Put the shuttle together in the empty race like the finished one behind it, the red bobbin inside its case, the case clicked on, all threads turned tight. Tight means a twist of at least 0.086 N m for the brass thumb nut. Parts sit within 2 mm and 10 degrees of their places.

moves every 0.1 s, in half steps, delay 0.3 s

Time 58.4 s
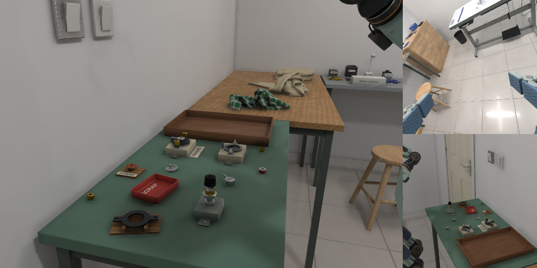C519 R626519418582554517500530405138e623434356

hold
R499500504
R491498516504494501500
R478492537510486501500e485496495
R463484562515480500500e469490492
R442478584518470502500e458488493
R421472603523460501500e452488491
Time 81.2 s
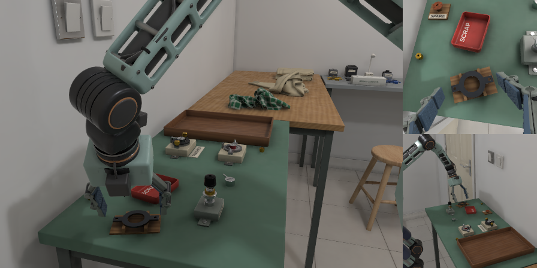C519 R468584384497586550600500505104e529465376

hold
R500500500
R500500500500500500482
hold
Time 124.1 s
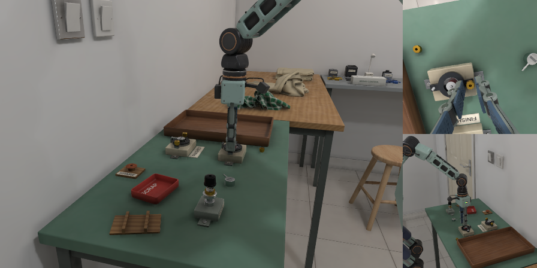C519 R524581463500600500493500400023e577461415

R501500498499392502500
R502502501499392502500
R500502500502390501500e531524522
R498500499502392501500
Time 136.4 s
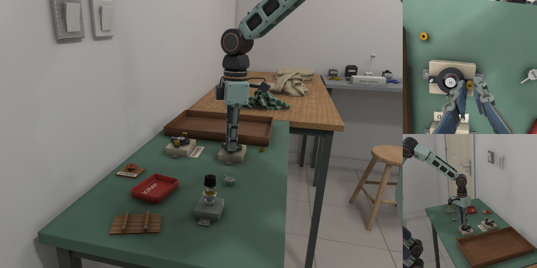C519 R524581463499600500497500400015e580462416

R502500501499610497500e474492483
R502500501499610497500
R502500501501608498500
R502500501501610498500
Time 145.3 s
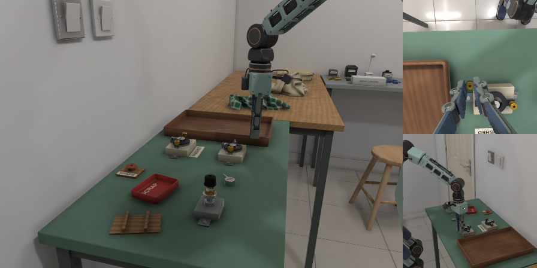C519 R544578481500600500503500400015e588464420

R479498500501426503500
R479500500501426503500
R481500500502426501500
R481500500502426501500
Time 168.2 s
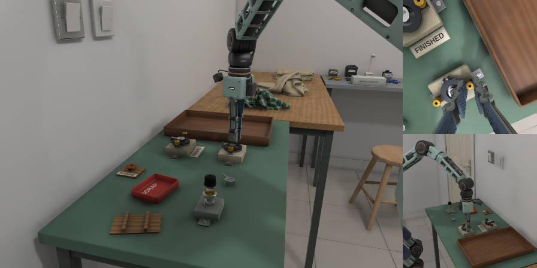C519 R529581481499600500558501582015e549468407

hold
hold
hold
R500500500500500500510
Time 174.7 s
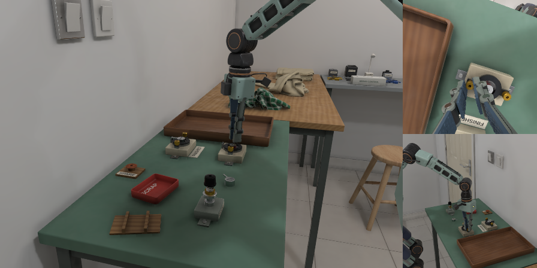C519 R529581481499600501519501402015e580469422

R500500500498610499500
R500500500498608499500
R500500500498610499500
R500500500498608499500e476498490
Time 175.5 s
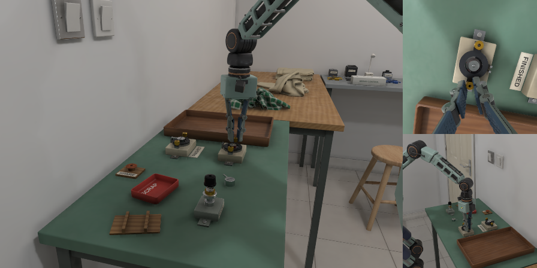C519 R529581481500600500400500491015e567466416

R500500500499608497500
R500500500501608498500
R500500500501610498500e475504486
R500500500498610499500
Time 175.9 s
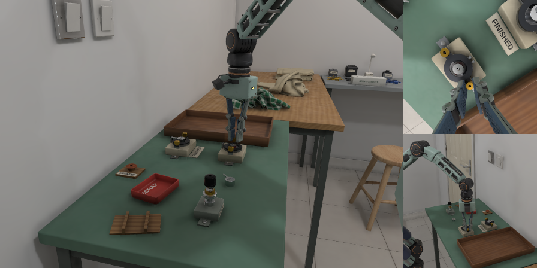C519 R529581481500600500426500567015e560466413

R500500500498610499500
R500500500499610497500
R500500500499610497500
R500500500501610498500
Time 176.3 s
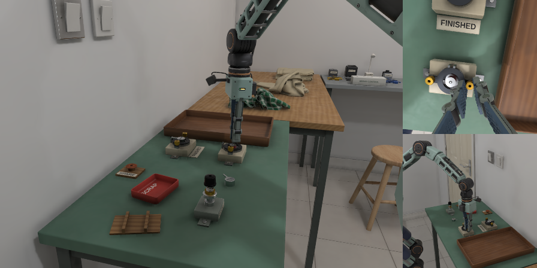C519 R529581481499600500500500600015e555467410

R501500498500610500500
R501500498500602500500
R500500500500564500500
R500500500500522500500
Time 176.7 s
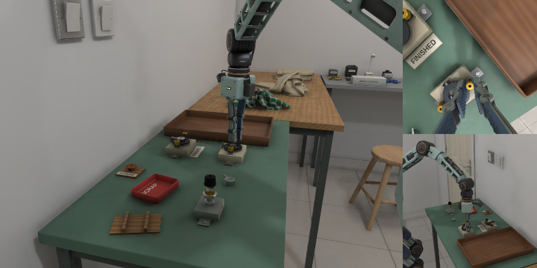C519 R529581481500600500573500568015e548469407

hold
hold
R500500500500500500510
R500500500500500500508
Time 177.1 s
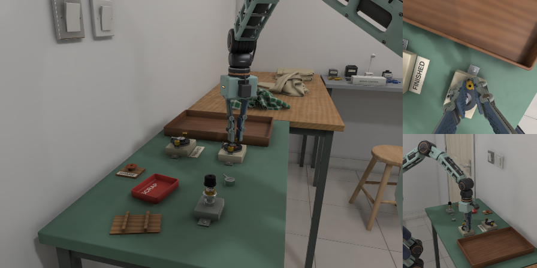C519 R529581481499600500594500535015e544470405

hold
hold
R500498500500500500529
R500484500
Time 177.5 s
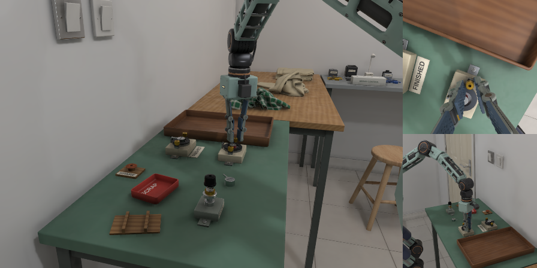C519 R529581481499600500594500535023e544470405

R500472500
R500466500
R500470500
R500480500
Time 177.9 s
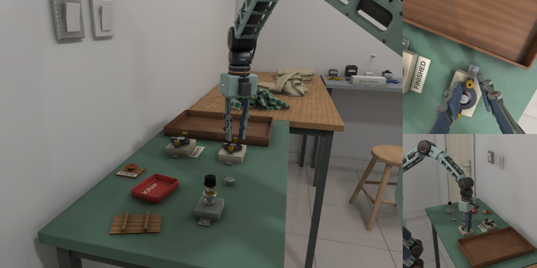C519 R529579481499600500594500535040e544470404

hold
hold
hold
R498500487502496501500
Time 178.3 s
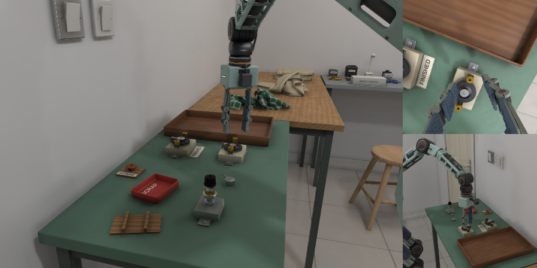C519 R529573481499600500594500535052e545467403

R495498469508492502500
R492496447513488504500
R492496428518484508500e521430433
R490498413520482511500e534424427
R490502407522480511500e542432429
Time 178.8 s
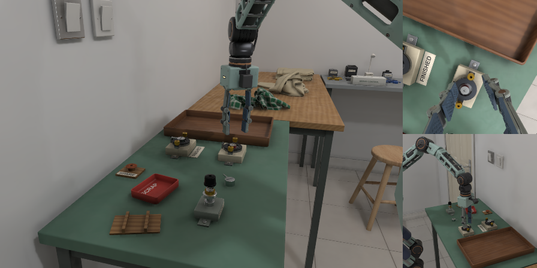C519 R529573478499600503593500537052e545464399

R490508407522480511500
R491512405521480513500
R491516415517482514500
R493518424515484513500
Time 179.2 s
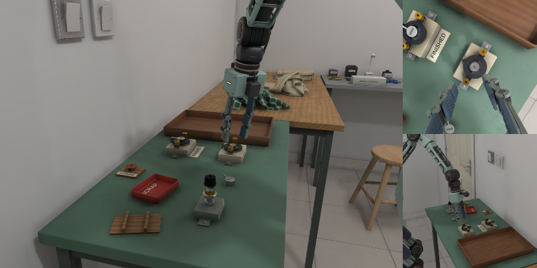C519 R526573460490598517587500550052e552448384

R495518437512486510500
R498516447508488507500
R498514455508490507500
R494512458508490509500e560506555
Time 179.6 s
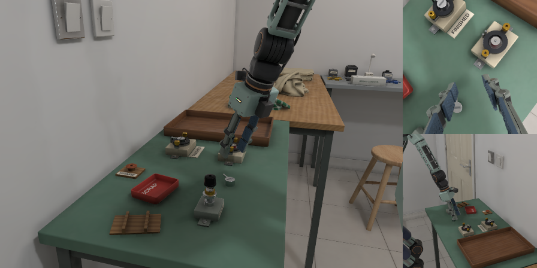C519 R523577441477593530579500562052e564440377

R491510463505490510500
R491508468504492508500
R495506477503494505500
hold
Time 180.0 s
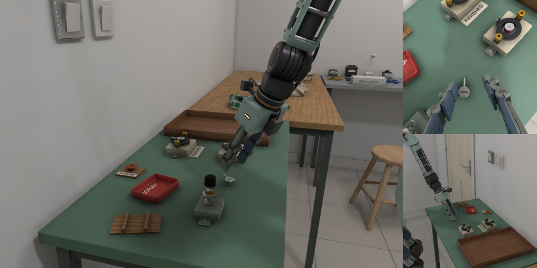C519 R523580430469589535574499568052e576439386

hold
hold
R494514504500500500484
R491528510
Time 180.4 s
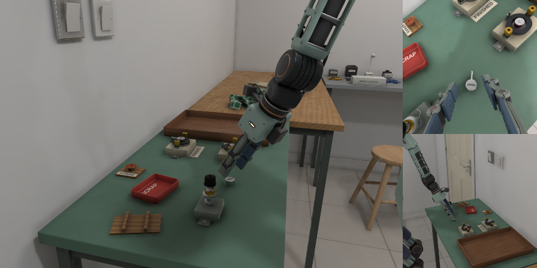C519 R522581426465587536571500571052e580441391

R491532508
R495526503
R497514501
R499504502
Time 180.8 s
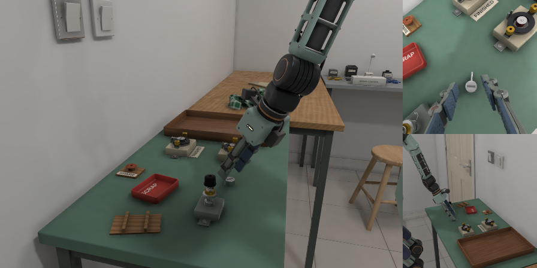C519 R521584427465587536571500571043e579443395

hold
R501500498500500500464
hold
hold
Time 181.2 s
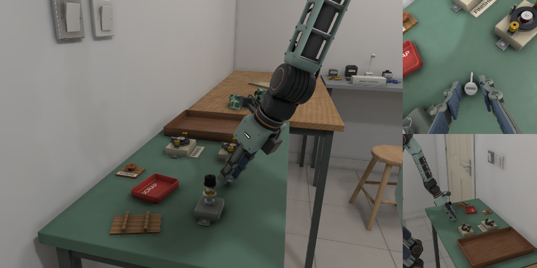C519 R520588427465587536571500571036e578446399

hold
hold
hold
hold
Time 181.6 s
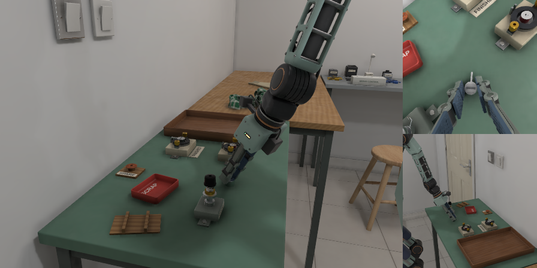C519 R520588427465587536571500571025e578446399

hold
R501484504500498500500
R501466511500494500500
R503450528499486502500
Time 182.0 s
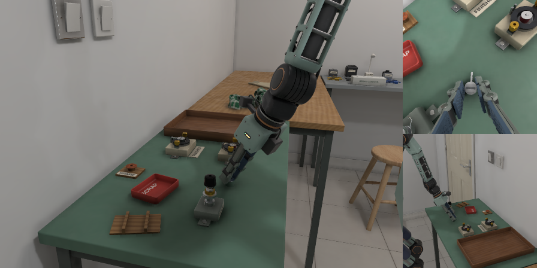C519 R520588427465587536571500571024e578446399

R506442548499476502500
R508442559500468500500
R509450564500466500500
R508466566499466502500
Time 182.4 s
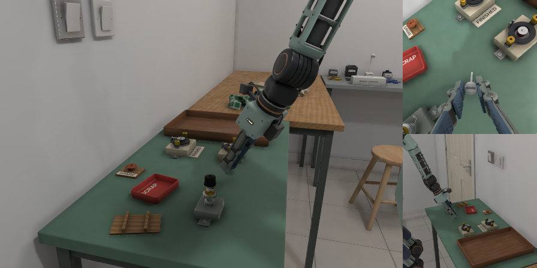C519 R521580431462586532565500576024e582442394

R510478568499466502500
R508490566501466503500
R507498563502466501500
R509504564502466501500
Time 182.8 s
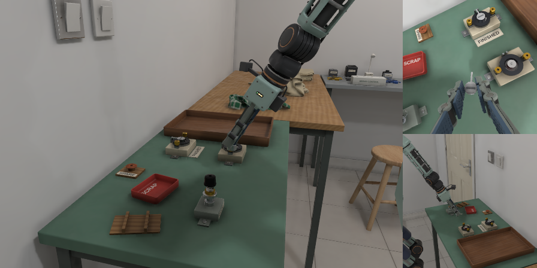C519 R523570446455587521543501590024e596441394

R508508566502466501500
R509520564501468503500
R507532557502472501500
R506534542502480501500
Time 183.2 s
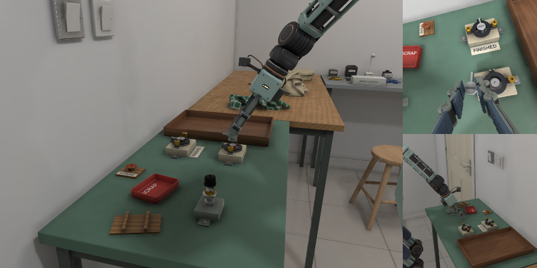C519 R526570460451587508517500598024e605450406

R503528524500488500500
R501516511500494500500
hold
hold
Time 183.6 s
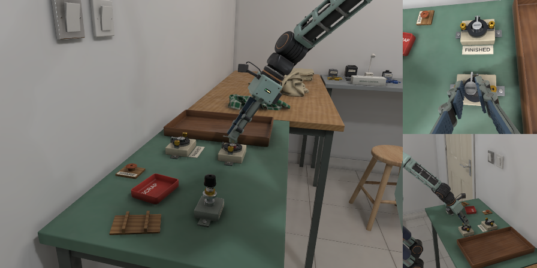C519 R527577471450586499498500600024e608463418

hold
R500500500
R499504502
R499510502
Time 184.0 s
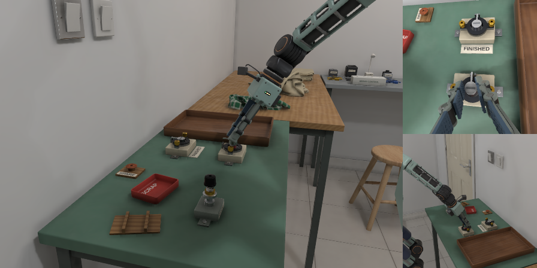C519 R527578472450587498496500600024e608465420

R500514500e504512508
R500516500e506512508
R502520501
R498514499
hold
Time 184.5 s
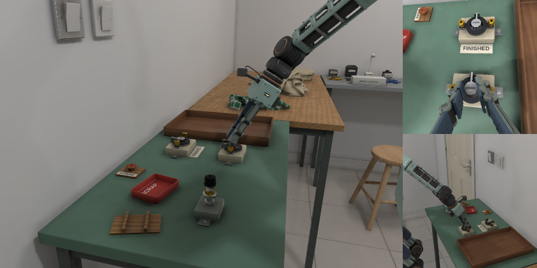C519 R527579472450586498496500600024e608466421

hold
hold
R498510499
R496516499
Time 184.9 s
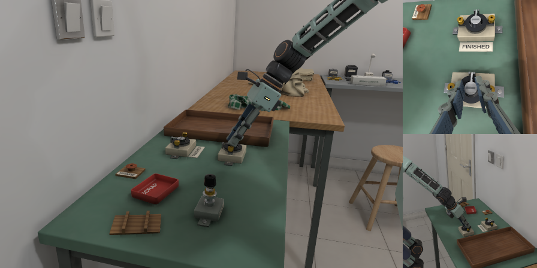C519 R527581472450586498497500600024e609468422

R494522498
R494528500
R494528500
hold
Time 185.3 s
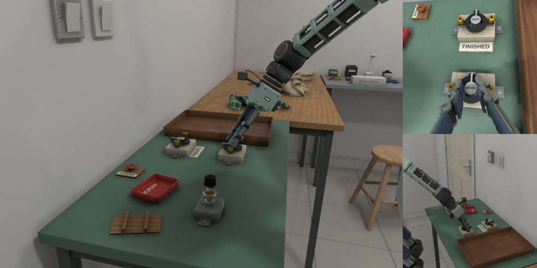C519 R527582472449586498497500600024e609468422

hold
R496518499
R498510499
R500502500
R502496501
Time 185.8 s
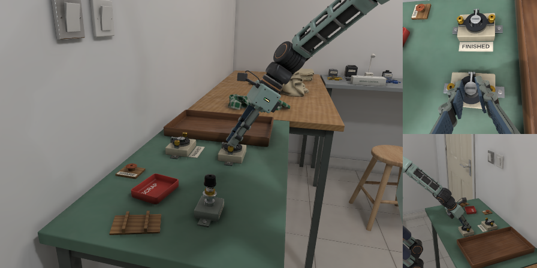C519 R527582472449586498497500600024e608469422

R502494501
hold
hold
R502494501500500500510
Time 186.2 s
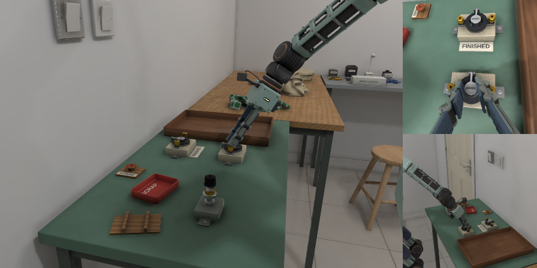C519 R527582472450586498496500600024e609468422

R502494501500500500506
hold
R500502500
R501494498500500500540
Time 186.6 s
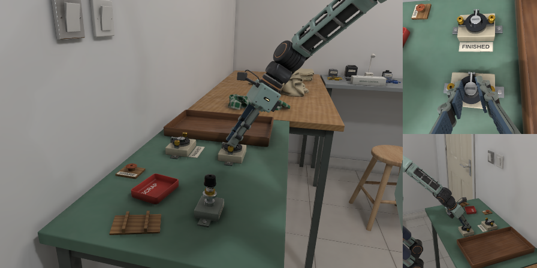C519 R527581472450586499496500600030e609468422

R501480498500500500540
R510460501500500500540
R525446502500500500540
R537436501500498500529e526468466
